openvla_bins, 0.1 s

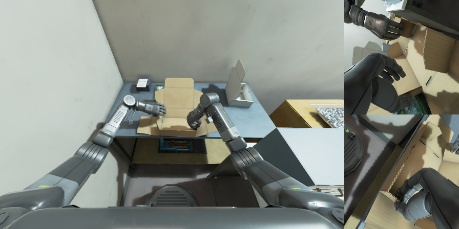R 150 79 721, 34 61 71, -94 19 29, 0, tips 15 37 124, 21 51 124, 5 50 125, -12 46 120, -28 49 110. L -85 -4 769, 31 19 93, -94 -8 33, 39, tips 15 -21 124, 21 -74 125, 4 -75 125, -13 -75 121, -28 -77 109. Base. Head 0 50. Camera 663, 0 -64 -77

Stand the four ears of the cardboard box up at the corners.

128 128 128 128 128 128 1 128 128 128 128 128 128 128 128 128 128 128 128 128 128 128 130 129 135 128 128 128 92 128 122 127 128 131 128 128 130 127 128 128 128 128 128 128 128 128 128 128 128
